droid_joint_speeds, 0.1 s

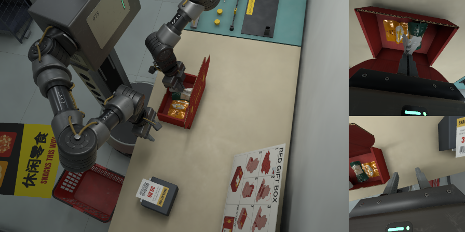R joints 103 40 -121 138 -66 -24 -6, 415 -258 160, 25 4 -97, 15 -99 0, 45. L joints 99 -12 -116 112 -69 -15 36, 410 -18 129, 27 0 -96, -6 100 -1, 2. Torso joints 813. Base. Camera 775 -540 1288, -26 31 -91, 88 47 -9

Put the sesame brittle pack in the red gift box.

[0.02, -0.11, 0.00, 0.02, -0.04, 0.01, 0.13, 0.59, -0.42, -0.20, -0.26, -0.55, 0.09, -0.18, -0.16, 1.00, 0.000, 0.000, 0.000, 0.00]
